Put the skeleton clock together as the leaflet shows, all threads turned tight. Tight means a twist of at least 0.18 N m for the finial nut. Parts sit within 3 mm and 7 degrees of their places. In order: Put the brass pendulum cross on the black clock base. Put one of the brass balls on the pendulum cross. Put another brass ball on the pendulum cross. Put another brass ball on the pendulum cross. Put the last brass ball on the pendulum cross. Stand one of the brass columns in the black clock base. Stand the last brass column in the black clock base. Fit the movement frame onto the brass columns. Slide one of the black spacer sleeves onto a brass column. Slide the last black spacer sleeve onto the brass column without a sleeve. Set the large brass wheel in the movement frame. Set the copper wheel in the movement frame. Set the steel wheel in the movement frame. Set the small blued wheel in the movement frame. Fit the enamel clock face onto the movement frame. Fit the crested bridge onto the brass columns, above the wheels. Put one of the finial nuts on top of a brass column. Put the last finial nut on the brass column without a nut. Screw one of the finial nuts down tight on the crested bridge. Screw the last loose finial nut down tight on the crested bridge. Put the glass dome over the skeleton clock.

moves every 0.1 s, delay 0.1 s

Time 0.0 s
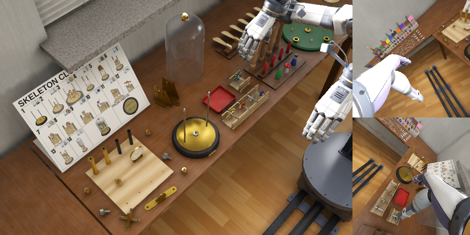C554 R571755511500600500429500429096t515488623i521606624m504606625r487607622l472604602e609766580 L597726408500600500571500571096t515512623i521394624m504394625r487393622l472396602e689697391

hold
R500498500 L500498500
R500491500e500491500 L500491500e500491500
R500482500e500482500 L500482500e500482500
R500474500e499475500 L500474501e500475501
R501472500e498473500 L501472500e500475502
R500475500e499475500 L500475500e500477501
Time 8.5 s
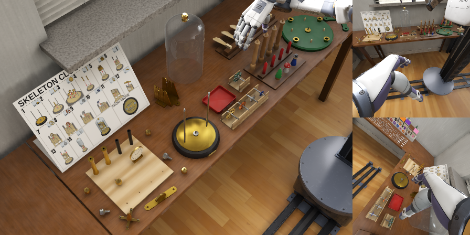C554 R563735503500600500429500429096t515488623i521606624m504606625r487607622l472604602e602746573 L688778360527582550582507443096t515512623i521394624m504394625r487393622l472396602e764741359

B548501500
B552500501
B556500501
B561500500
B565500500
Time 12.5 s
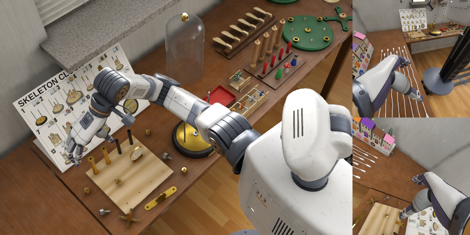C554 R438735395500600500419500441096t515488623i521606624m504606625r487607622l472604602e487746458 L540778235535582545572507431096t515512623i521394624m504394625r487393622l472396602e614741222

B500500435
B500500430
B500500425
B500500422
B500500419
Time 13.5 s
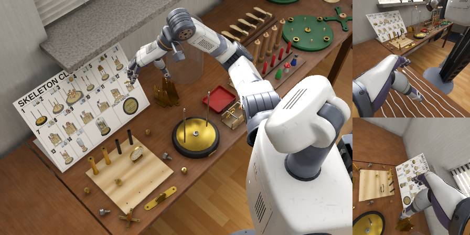C554 R478735464500600500400500491096t515488623i521606624m504606625r487607622l472604602e552746492 L482778274553582520526507404096t515512623i521394624m504394625r487393622l472396602e539741224

B500500411
B500500412
B500500413
B500500416
B500500419
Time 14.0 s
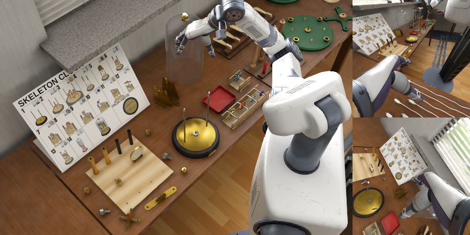C554 R517735491500600500403500523096t515488623i521606624m504606625r487607622l472604602e596746494 L460778310557582503495507400096t515512623i521394624m504394625r487393622l472396602e499741244

B500500422
B500500425
B500500428
B500500434
B500500439
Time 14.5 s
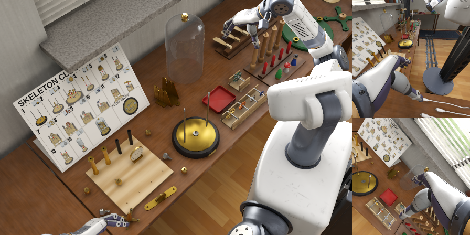C554 R556735503500600500413500549096t515488623i521606624m504606625r487607622l472604602e633746485 L452778345555582487467507406096t515512623i521394624m504394625r487393622l472396602e470741271

B500500444
B500500450
R500500500 B500500456
B500500463
B500500469
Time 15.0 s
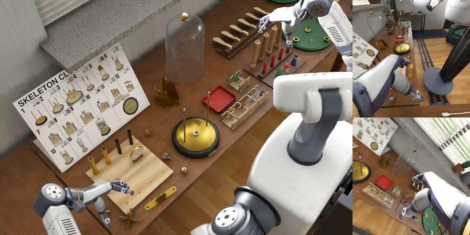C554 R585735505500600500424500565096t515488623i521606624m504606625r487607622l472604602e657746472 L451778370552582476450507414096t515512623i521394624m504394625r487393622l472396602e456741294

B500500476
B500500483
B500500490
hold
hold
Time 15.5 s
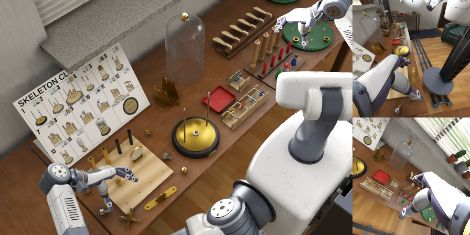C554 R597735504500600500430500571096t515488623i521606624m504606625r487607622l472604602e666746465 L453778380549582472443507418096t515512623i521394624m504394625r487393622l472396602e451741305

hold
hold
hold
hold
Li501500500r500505501
Lm501500500r500528499l501515506
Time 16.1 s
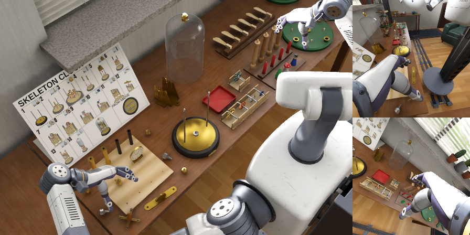C554 R597735504500600500430500571096t515488623i521606624m504606625r487607622l472604602e666746465 L453778380549582472443507418096t515512623i521394624m504394625r487393622l472396602e451741304

Li502500500m502500500r501560477l505546502
Lr502558452l507563477
Lr505532448l506546454
Lr503507469l504517458
Lr500500493l501500481
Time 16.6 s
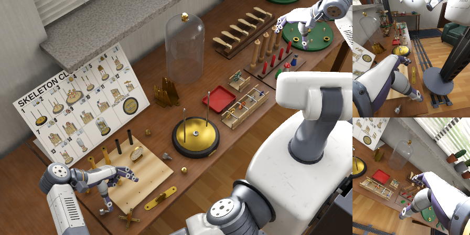C554 R596735504500600500430500571096t515488623i521606624m504606625r487607622l472604602e666746465 L453778380549582472443507418096t515512623i523394624m506394625r490460572l478463572e451741304

Lr500500498l500498495
L500501500t500491501i500512501m500509500r499500498l500499497
L499504500t500488501i500515501m500512500
L499506500t500486501i501513500m500512500
L498508499t500488500i501511500m500512500
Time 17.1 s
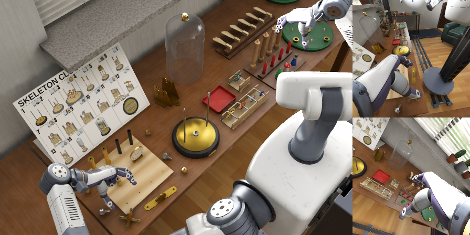C554 R597735504500600500430500571096t515488623i521606624m504606625r487607622l472604602e666746465 L453779380549582472443507418081t515502624i523408625m506404625r490460566l478461560e451741305

L498508499t500487500i500512500m500512500
L498509499t500488500i500512500m500512500
L498509500t500488500i500512500m500512500
L498510499t500490500i500512500m500512500
L498511499t500491500i500505500m500512500
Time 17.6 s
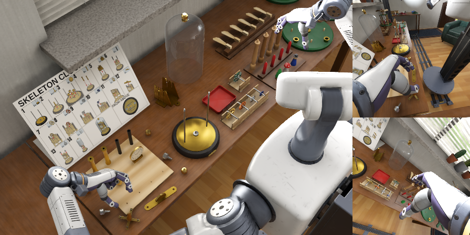C554 R596735504500600500430500571096t515488623i521606624m504606625r487607622l472604602e666746465 L452783380550582472443507418044t515484624i524426625m506422625r490460566l478461559e451742305

L498512499t500492500i500505500m500505500
L497512500t500497500m501504500
L497512500t500497500
L497512499t500495499i499503499m500504499r500499499
L497512499t500498500i499500500m500501500r500499500
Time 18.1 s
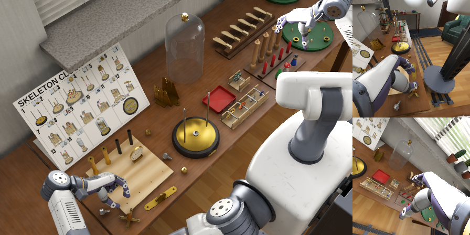C554 R596735504500600500430500571096t515488623i521606624m504606625r487607622l472604602e666746465 L450789380550582472443507418028t515475625i524433625m507432625r490460566l478461559e451744306

L498512499i500499500
L498512499
L498512499
L498511499
L499510499
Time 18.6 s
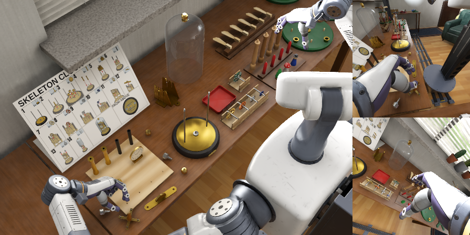C554 R596735504500600500430500571096t515488623i521606624m504606625r487607622l472604602e666746465 L449795379550582472443507418026t515474624i524432625m507433625r490459566l478461559e452747307

L499509499
L500508499
L501508499
L502509499
L503511499
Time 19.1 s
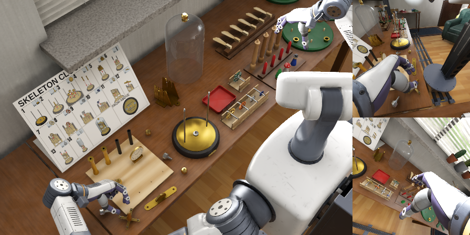C554 R596735504500600500430500571096t515488623i521606624m504606625r487607622l472604602e666746465 L449799379549582472443507418026t515474624i524432625m507433625r490459566l478461559e452748308

L503511499
L502508499
L501504499
hold
L500501500
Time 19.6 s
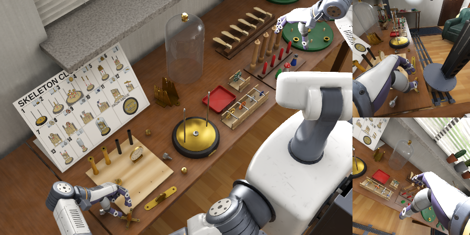C554 R596735504500600500430500571096t515488623i521606624m504606625r487607622l472604602e666746465 L450803378549582472443507418026t515474624i524432625m507433625r490459566l478461559e453750308

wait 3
L502508499500499500500
L505516497
L506521496
L505518497e502503499
L504515499
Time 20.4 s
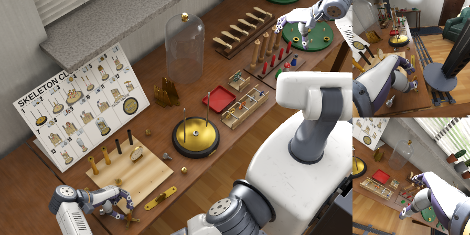C554 R597735504500600500430500571096t515488623i521606624m504606625r487607622l472604602e666746465 L452808377550582473443507418026t515474624i524432625m507433625r490459566l478461559e454751307

L503510499
L502507499
hold
hold
Lt500495500i500505500m500505500
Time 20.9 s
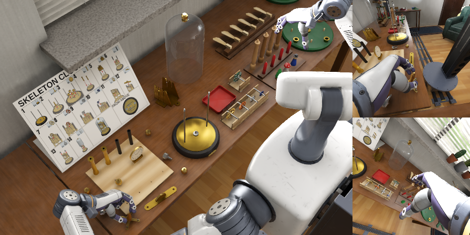C554 R597735504500600500430500571096t515488623i521606624m504606625r487607622l472604602e666746465 L453813377550582473443507418026t515474624i524432625m507433625r490459566l478461559e455752307

hold
Lt500495500i500505500m500505500
Lt500495500i500505500m500505500
Lt500495500i500505500m500505500
Lt500495500i500505500m500506500
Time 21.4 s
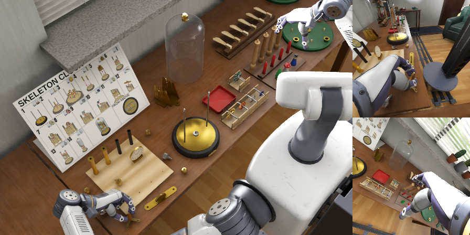C554 R596735504500600500430500571096t515488623i521606624m504606625r487607622l472604602e666746465 L453813377550582473443507418014t515468625i524438625m507439626r490459566l478461559e455752307

Lt500495500i500505500m500500499
Lt500500499i500505500m500499499
Lt500496499i500502499m500503499
Lt500491497i499504498m499506499r500500498l501500499
L500499500t501490497r500500497l501500497
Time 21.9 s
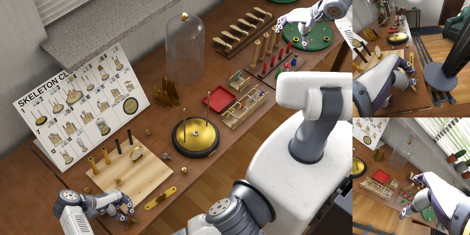C554 R596735504500600500430500571096t515488623i521606624m504606625r487607622l472604602e666746465 L453813377550582473443507418008t515465625i524444626m507441625r490459566l478461559e455752307

L500496500t501489497m499505498
L500492500t501489497i499504499m500505498r500500497l501500497
L500487500i499505498m500506497r500500497
L500485500l500500498
L500484501t501490497r500500497l500500498
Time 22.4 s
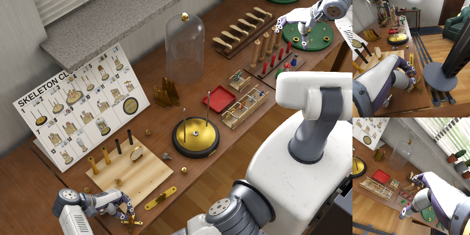C554 R596735504500600500430500571096t515488623i521606624m504606625r487607622l472604602e666746465 L453810376550582473443507418004t515463624i524444625m506443626r490460562l479460556e454751306

L500485500t501488496m500507497l500500498
L500489500t502487495i498506498r500499497l500499498
L500493500m500508497l500499498
Lt501487495r500499498
Lr500499498l500499499
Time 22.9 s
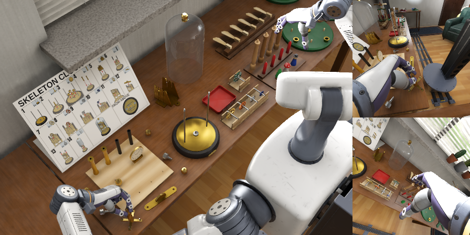C554 R596735504500600500430500571096t515488623i521606624m504606625r487607622l472604602e666746465 L453804377550582473443507418004t516462624i523444625m506443625r490459558l479459552e454749305

hold
hold
Lr499499499
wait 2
L504498512
L509496526
L514494540501501501500
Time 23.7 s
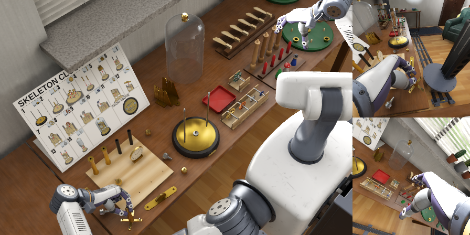C554 R596735504500600500430500571096t515488623i521606624m504606625r487607622l472604602e666746465 L453804378550582473444507418004t516462624i523444625m507444626r490458556l478458551e454749305

L516494546502501502500e495507529
L518494550502501502500
L518494552502501501500
L519493554502501501500
L518493553502501502500
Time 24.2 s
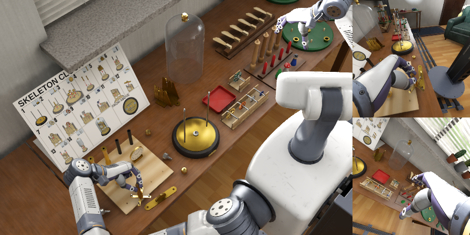C554 R596735504500600500430500571096t515488623i521606624m504606625r487607622l472604602e666746465 L461801400548584474442508419004t516463624i523444625m507444626r490458556l478458551e452754321

L519493553502501502500
L519493553502501502500t500488496m499508496r500499500e502501545
L519493553503501501500
L518493553503501501500
L519494553502501501500
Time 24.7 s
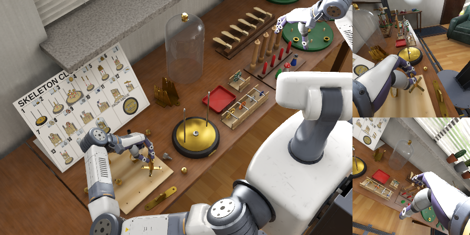C554 R596735504500600500430500571096t515488623i521606624m504606625r487607622l472604602e666746465 L471798426545586476440509421004t515463624i523444625m506444625r490457556l478458551e453756343

L519493553502501502500
L519493553502501502500
L519493552503501502500
L522493551503501502500e519487548
L527494548502501502500e521487544
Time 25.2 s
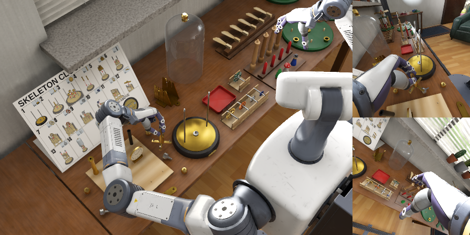C554 R596735504500600500430500571096t515488623i521606624m504606625r487607622l472604602e666746465 L480795452543587478438511422004t515463624i523444625m506444625r490457556l478458551e461754367

L536495540502501502500e520492535
L544497529502501502500e517501521
L550498514503501502500e509508505
L551500501e503513494
L543503489e498515485
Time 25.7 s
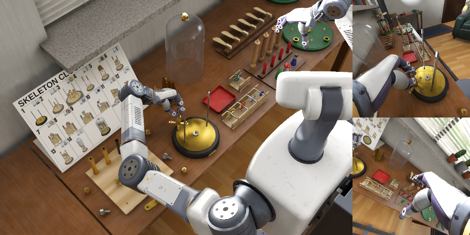C554 R597735504500600500430500571096t515488623i521606624m504606625r487607622l472604602e666746465 L498793470540590480436511424004t515463624i523444625m506444625r490457556l478458551e470752382

L532506483e495514482
L519508485
L510510491t499488496m500509495
L503508497
L500505500
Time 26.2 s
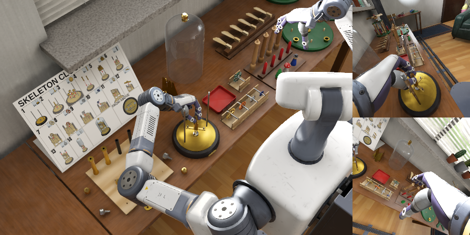C554 R596735504500600500430500571096t515488623i521606624m504606625r487607622l472604602e666746465 L513796464539590481436512424004t515463624i523444625m506444625r490457556l478458551e468758376

hold
L500500500
hold
L500500500
hold
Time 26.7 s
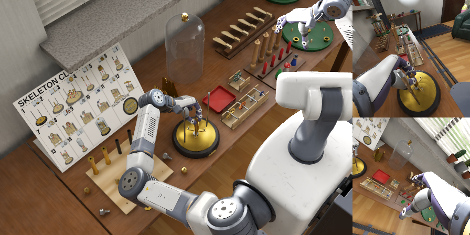C554 R596735504500600500430500571096t515488623i521606624m504606625r487607622l472604602e666746465 L513798464540590481436512424004t515463624i523444625m507444625r490457556l478458551e469759376

hold
hold
L500500500501500501500
L500501500
L500502500501500501500
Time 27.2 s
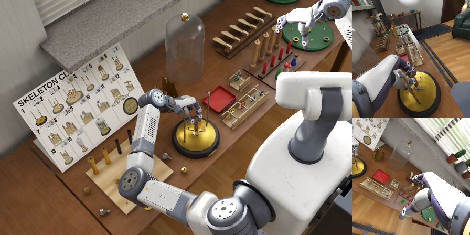C554 R596735504500600500430500571096t515488623i521606624m504606625r487607622l472604602e666746465 L513798464539590481436512424004t515463624i523444625m507444625r490457556l478458551e469759376

L500503501500500501500
L500503501500500502500i499505498
L500504500
L500504500
L500505499
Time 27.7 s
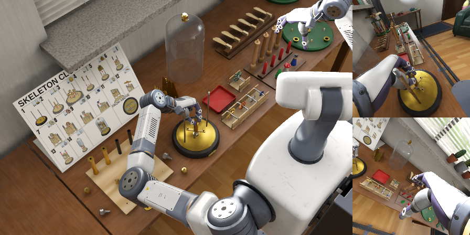C554 R596735504500600500430500571096t515488623i521606624m504606625r487607622l472604602e666746465 L513800464537591482436511424004t515463624i523444625m507444625r490457556l478458551e469759376

L500504500
L500504500
L500504500
L500505500
L500505500
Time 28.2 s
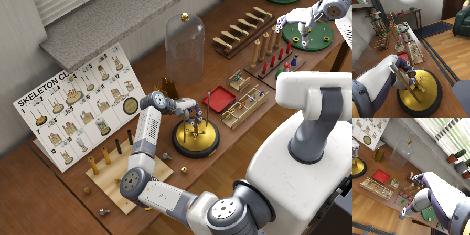C554 R596735504500600500430500571096t515488623i521606624m504606625r487607622l472604602e666746465 L513802464537591482436511424004t515463624i523444625m507444625r490457556l478458551e470760376

L500504500
L500503500
hold
hold
hold
Ri499500500m500493500r500499500
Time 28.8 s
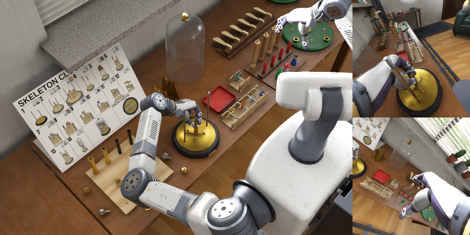C554 R597735504500600500430500571096t515488623i521606624m504606625r487607622l472604602e666746465 L513804464537591482436511424004t515463624i523445625m507444625r490457556l478458551e470761376

Ri497500500m500467494r500480501l501492504
Ri495500500m501445473r501448487l503463506
Ri495500500m502450457r502438457l507439486
Rm502473461r502460447l506448460
Rr502487462l504475456 Li500504499m499510495
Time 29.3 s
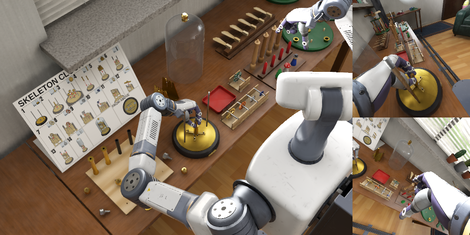C554 R597735504500600500430500571073t515488623i516605624m505547591r489544593l477551599e666746465 L513804464537591482436511424004t515463624i523444625m507444625r490457556l478458551e470761376

Rm500498493r501499488l500497475
Rm500500495r500500498l501500492
Rr500500498l501500498
Rl500500498
Rr500500498l500500498
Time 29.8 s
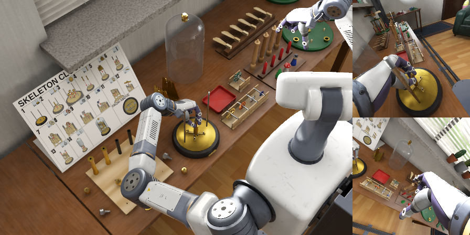C554 R597735504500600500430500571072t515488623i515605624m506544575r490540568l479539563e666746465 L513804464537591482436511424004t515463624i524445625m507444625r490457556l478458551e470761376

Rr500500498l500500498
Rl500500498
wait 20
R491507492499498500500t500506502i500488502 L500501500t500492497i499503499m499507496
R482515484498495501500t500512502i500483502 Lt500498499i500501500m500502499
R473522476496492501500t500511501i500485501 Lt500501500i500499500m500499500
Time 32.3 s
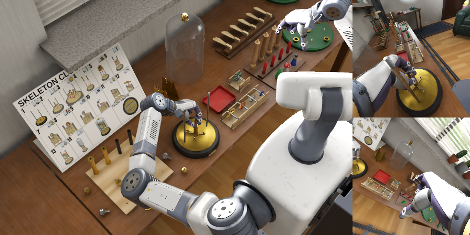C554 R595737502500600499429501570065t515491624i515598625m506544575r490540566l479539560e666746465 L513804464537591482436511424004t515464624i524445625m506444625r490457556l478458551e470761376

R469525473496491502500t500511500i500489500 Lt500503500i500496500m500496500
R465527469495490502500t500509500i500489500 Lt500505500i500494500m500494500
R464528467495490502500t500510500i500489500 Lt500509500i500490500m500490500r500500503l500502504
R463529467495490502500t500510500i500489500 L500497500t500506500i500493500m500493500r500502506l500501503
R463529467495490502500t500509500i500495500 L499495500t500503500m500497500r500501504l501502504
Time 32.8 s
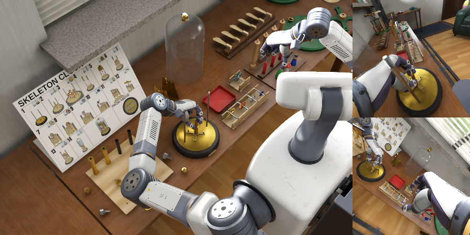C554 R578749488498600492418504558037t515508625i515578626m506544575r490540566l479539560e665749465 L513804464537591482436511424020t515471624i524436625m507436625r490457558l478460553e470761376

R463529468495489503500t500509500i500496500 L498491501r500502505l501502503
R463529468495489503500t500498500i500497500 L497489501l501501503
R463529468495490503500t500507499i501489498m500500498r500500499l500500498 L496483502r500502503
R463529467495490502500t500505500i500500499m500500499r500501500l500500499e481497518 L494478503r500500502l500500502
R463529468495490502500i500503500m500500501e468523515 L487472505r500500502
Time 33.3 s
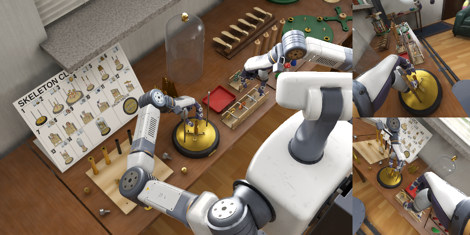C554 R560764472497598483409505542023t515518625i516568625m506544573r490540565l478539559e663742470 L512798465537591482436511424023t515473624i524434625m507434625r490460564l479461558e469759376

R461530467495489503500t500502500i499505501m500500501r500500501e459545508 L478469504
R462530468495490502500 L468472495501498502500l500499501
R462529467495490502500 L462477482501497504500
R463529467495490502500 L461483468501495506500e472489463
R463529466496490502500 L463489460501495507500
